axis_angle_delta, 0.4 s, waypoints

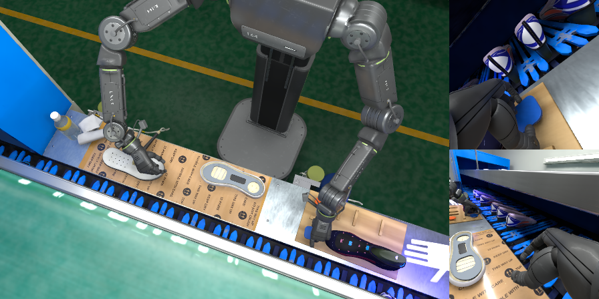R 521 -208 151, -29 50 -82, 78 62 10, 12, tips 13 22 105, 13 57 105, 6 36 62, -8 33 55, -18 32 50. L 494 352 12, 0 0 -100, -98 -21 0, 26, tips 13 -13 91, 13 -66 91, 5 -37 59, -8 -34 53, -18 -33 48. Base. Camera 753 157 1252, -32 -17 -93, -42 91 -2

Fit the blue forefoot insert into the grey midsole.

right position: 0.0 0.0 0.0; rotation: 1.00 0.06 -0.02 0.1; gripper: 1.2; thumb: 0.0 0.0 0.0; index: 0.0 0.0 0.0; middle: 0.0 0.0 0.0; ring: 0.0 0.0 0.0; little: 0.0 0.0 0.0
left position: 0.0 0.0 1.7; rotation: -0.17 0.97 0.17 0.2; gripper: 1.1; thumb: 0.0 -0.4 -0.1; index: 0.1 0.5 -0.1; middle: 0.0 0.0 -0.3; ring: 0.0 0.0 -0.2; little: 0.0 0.0 -0.2
base: 0.0 0.0 0.0
